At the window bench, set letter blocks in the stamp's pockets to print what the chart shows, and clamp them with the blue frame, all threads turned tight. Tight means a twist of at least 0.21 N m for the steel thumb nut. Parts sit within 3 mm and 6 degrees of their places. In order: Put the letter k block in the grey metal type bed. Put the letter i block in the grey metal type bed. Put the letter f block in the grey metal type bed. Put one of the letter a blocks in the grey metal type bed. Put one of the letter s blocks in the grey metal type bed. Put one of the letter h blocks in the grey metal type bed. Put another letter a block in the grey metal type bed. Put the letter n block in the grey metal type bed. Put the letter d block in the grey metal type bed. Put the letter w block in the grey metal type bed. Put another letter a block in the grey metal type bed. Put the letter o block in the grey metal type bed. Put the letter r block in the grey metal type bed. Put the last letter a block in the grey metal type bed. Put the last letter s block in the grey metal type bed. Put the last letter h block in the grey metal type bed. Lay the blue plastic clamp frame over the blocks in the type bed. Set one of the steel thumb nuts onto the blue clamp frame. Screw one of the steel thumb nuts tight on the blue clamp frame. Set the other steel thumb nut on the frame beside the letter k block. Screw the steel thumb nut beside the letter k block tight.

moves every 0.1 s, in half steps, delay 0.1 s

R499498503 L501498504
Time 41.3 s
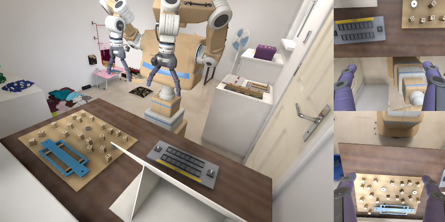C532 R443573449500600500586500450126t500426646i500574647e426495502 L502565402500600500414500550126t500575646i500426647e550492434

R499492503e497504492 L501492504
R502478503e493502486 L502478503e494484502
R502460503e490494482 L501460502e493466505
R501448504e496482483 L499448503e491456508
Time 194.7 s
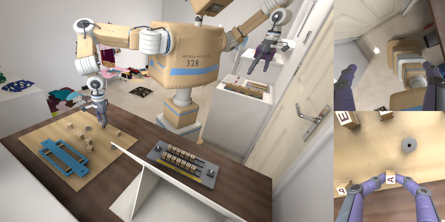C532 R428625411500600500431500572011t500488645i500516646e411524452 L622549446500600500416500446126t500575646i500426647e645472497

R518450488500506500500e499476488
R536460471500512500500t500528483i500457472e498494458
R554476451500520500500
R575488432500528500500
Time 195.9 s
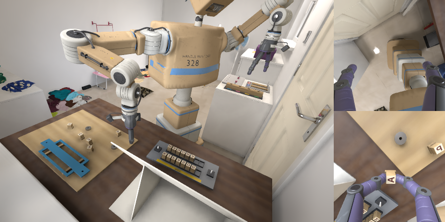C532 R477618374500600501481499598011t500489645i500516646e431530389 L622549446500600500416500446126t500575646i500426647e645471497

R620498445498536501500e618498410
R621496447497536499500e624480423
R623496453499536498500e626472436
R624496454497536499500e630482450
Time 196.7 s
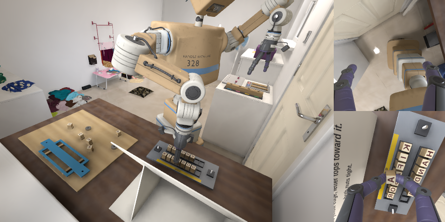C532 R528618353500600501532499595011t500489645i500516646e482525367 L622549446500600500416500446126t500575646i500426647e645471497

R596502481499526498500
R567504488497518499500
R540504495497512499500
R517502500
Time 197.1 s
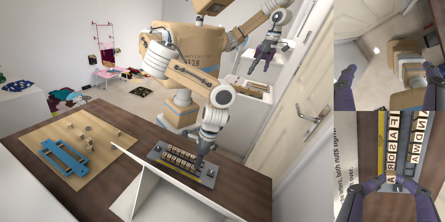C532 R543619350499600501546500589011t500489645i500516646e499527369 L623549446500600500416500446126t500575646i500426647e645471497

hold
R499498503
hold
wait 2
R497496502
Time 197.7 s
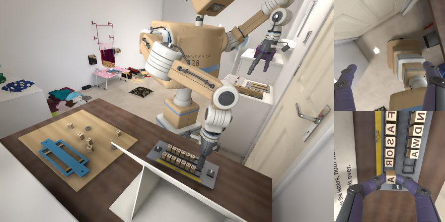C532 R544619350500600500546500589011t500489645i500516646e499528369 L623549446500600500416500446126t500575646i500426647e645471497

hold
Rt500527484i500457471
R498498501
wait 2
R497498499504502499500
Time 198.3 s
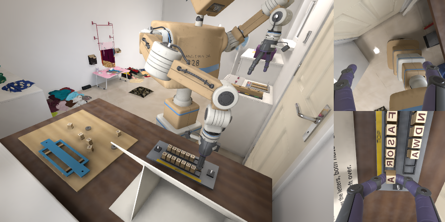C532 R544619350500600500546500589011t500489645i500516646e499528369 L623549446500600500416500446126t500575646i500426647e645471497

R496502498509502499500
R496510498
R498516501
R497520502
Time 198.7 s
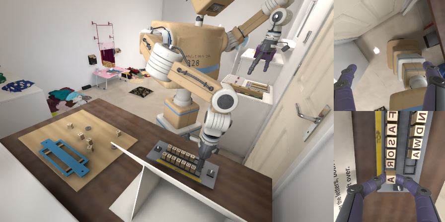C532 R544621349501600504547496588011t500489645i500516646e500529369 L623549446500600500416500446126t500575646i500426647e645471497

R497520502
R499516503
R499510503
R499506503
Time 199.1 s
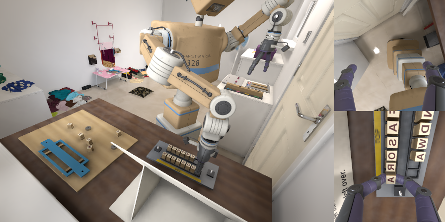C532 R544626349500600504547496588011t500489645i500516646e501532369 L623549446500600500416500446126t500575646i500426647e645471497

R499506503
R499506503
R499504503
hold
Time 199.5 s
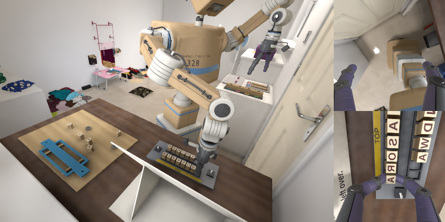C532 R544627349500600504547496588011t500489645i500516646e501533370 L623549446500600500416500446126t500575646i500426647e645471497

hold
Rt500521489i500465480
Rt500507497i500487495
Rt500499500i500501500
Rt500497500i500503500
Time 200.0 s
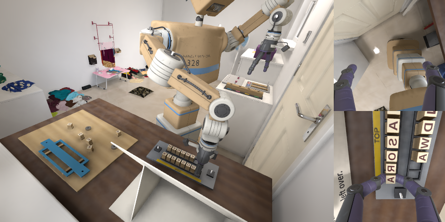C532 R544627349501600504547496588013t500487645i500517646e501533370 L623549446500600500416500446126t500575646i500426647e645471497

R498498501t500496500i500504500
R498494501t500486500i500511500
R498486504497500502500
R496476505492500503500i500505500
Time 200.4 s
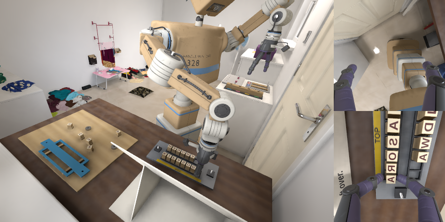C532 R544626349500600503547497588035t500475646i500526646e501532370 L623549446500600500416500446126t500575646i500426647e645471497

R484468508494502502500
R467464513498506501500
R440474522501512502500t500500501e440472490
R418486532500516500500e417478489
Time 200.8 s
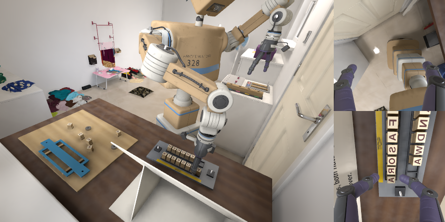C532 R539621351499600501549500587039t500472645i500527646e496529368 L623549446500600500416500446126t500575646i500426647e645471497

R393494542501518502500e396486496
R381494545502520499500
R375498547502522499500
R371500549503522501500
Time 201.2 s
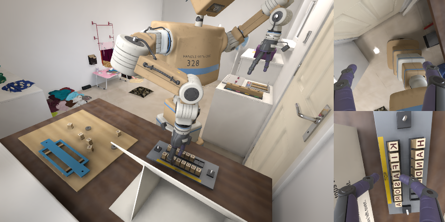C532 R514620360500600500562500578038t500472646i500527646e467526369 L622549446500600500416500446126t500575646i500426647e645471497

R376498548501522502500
R377498547501522502500
R375498547501522502500
R375498547501522502500
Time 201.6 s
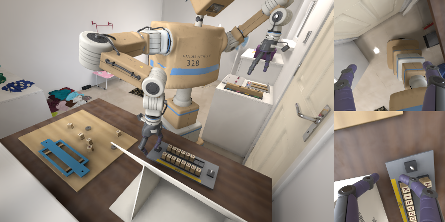C532 R488620370500600500574500567038t500472646i500527646e442528380 L622549446500600500416500446126t500575646i500426647e645471497

R374498549500522500500
R376496548500522500500
R377498547501522502500
R376498548501522502500e428496622 Le498500494
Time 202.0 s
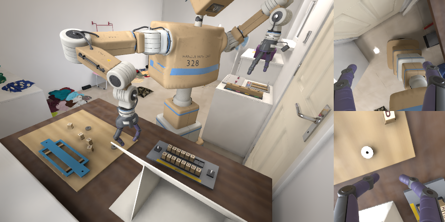C532 R462620379500600501584500555038t500472646i500527646e420530403 L622549446500600500416500446126t500575646i500426647e645471497

R376498548500522500500e444478620 Le498500494
R375496547500522500500
R375496547499522503500
R376496546499522503500
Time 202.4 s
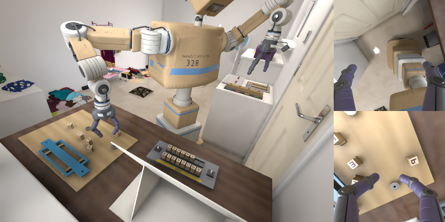C532 R439620388501600501590499543038t500472646i500527646e412526422 L622549446500600500416500446126t500575646i500426647e645471497

R375498547499522503500
R376498548498522501500e497488577
R376498548498522501500e501494565
R377496547500522500500e502498542
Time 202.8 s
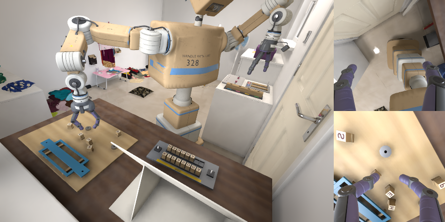C532 R410620399501600500597499526038t500472646i500527646e410522444 L622549446500600500416500446126t500575646i500426647e645471497

R393498542501520502500e502494521
R408500536499516503500e501496512
R433504526499512503500
R461504517498508501500
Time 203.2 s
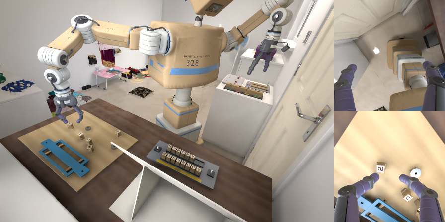C532 R391621406501600500599499514038t500472646i500527646e410522447 L622549446500600500416500446126t500575646i500426647e645472497

R481502508
hold
hold
hold
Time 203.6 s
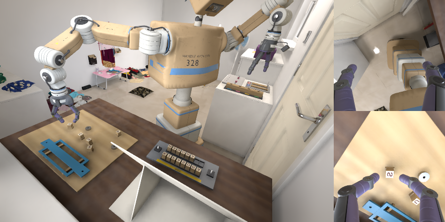C532 R389622407500600500599500513038t500472646i500527646e410522447 L622549446500600500416500446126t500575646i500426647e645472497

hold
hold
R504498502
hold
hold
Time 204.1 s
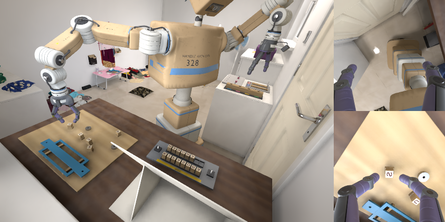C532 R389622407500600500599500513038t500472646i500527646e410522447 L622549446500600500416500446126t500575646i500426647e645472497

hold
R501506502t500506500i500495500
R500516500
R498522501t500506500i500495500
R499522503t500506500i500495500
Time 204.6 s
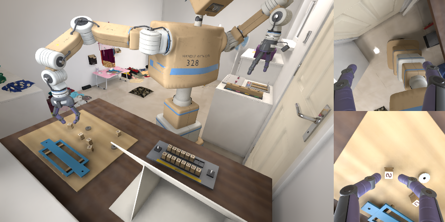C532 R389623407500600500599500513031t500477646i500524646e410523447 L622549446500600500416500446126t500575646i500426647e645472497

R501516502t500506500i500495500
R501508502t500506500i500495500
Rt500506500i500495500
Rt500506500i500495500
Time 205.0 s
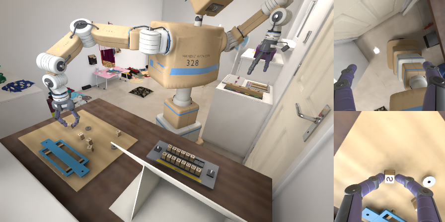C532 R389628407500600500599500513017t500485646i500518647e410526446 L622549446500600500416500446126t500575646i500426647e645472497

Rt500506497i500492497
Rt500517491i500475488
R499486503t500526484i500461476
R501472502t500529482i500458472
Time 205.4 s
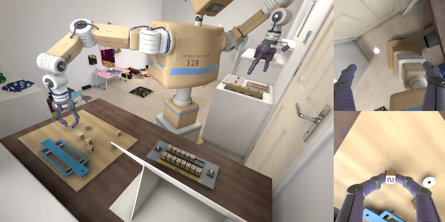C532 R389628407500600500599500513013t500487646i500516646e410526446 L622549446500600500416500446126t500575646i500426647e645472497

R510458500500498500500i500458472
R524450496500496500500
R548460492500492500500t500527484
R574476484500488500500
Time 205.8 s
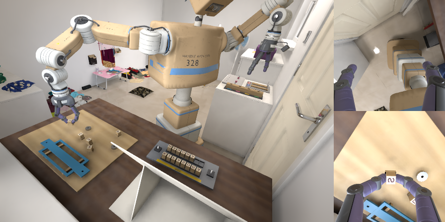C532 R391620406500600500599500514011t500489645i500516646e410521448 L622549446500600500416500446126t500575646i500426647e645472497

R601490475500482500500e499506496
R617496469500480500500e498512482
R626498468501478497500e495510465
R627496469501476497500e498512443
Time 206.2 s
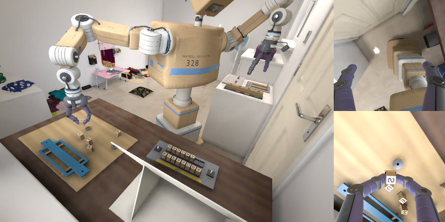C532 R413618400499600500596501527011t500489645i500516646e410521445 L622549446500600500416500446126t500575646i500426647e645472497

R627496469501478497500
R630498467500478500500e506500402
R628498468500478500500
R632498470501476497500
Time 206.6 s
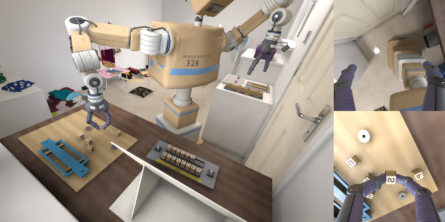C532 R439618393499600500591501542011t500489645i500516646e412522425 L622549446500600500416500446126t500575646i500426647e645472497

R630498470501476497500
R630496467501476497500
R630496467501478497500
R631496469499478498500
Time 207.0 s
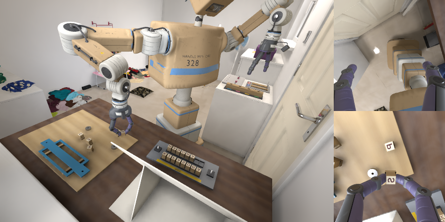C532 R466618385500600500582500557011t500489645i500516646e423528398 L622549446500600500416500446126t500575646i500426647e645472497

R630498470500478500500e610518384
R630498470500478500500e623502397
R630496467499476498500e633476412
R630496470499476498500e642466428
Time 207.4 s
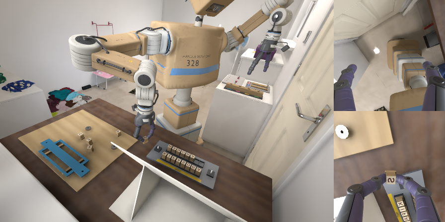C532 R489618379500600501574500568011t500489645i500516646e441531381 L622549446500600500416500446126t500575646i500426647e645471497

R624494466499478498500e634464448
R627496467499478498500
R627496469499478498500
R628498471499476498500
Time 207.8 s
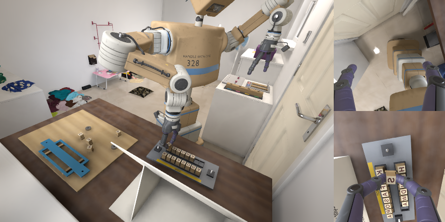C532 R519618371500600500560500580011t500489645i500516646e476524368 L622549446500600500416500446126t500575646i500426647e645471497

R613498474499480498500
R595500476499482498500i500457471
R565504485499488498500
R540506492499492498500
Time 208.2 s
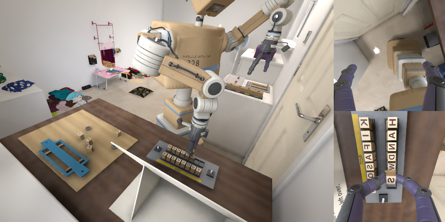C532 R540618365500600501549499587011t500489645i500516646e492525368 L623549446500600500416500446126t500575646i500426647e645471497

R518502498
hold
hold
R498498501
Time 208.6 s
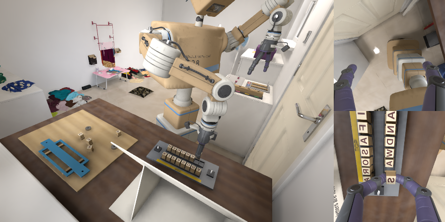C532 R545619364500600501546499589011t500489645i500516646e497526369 L623549446500600500416500446126t500575646i500426647e645471497

R498498501
R494500499505500497500
R492502496508502494500
R493508497508502497500
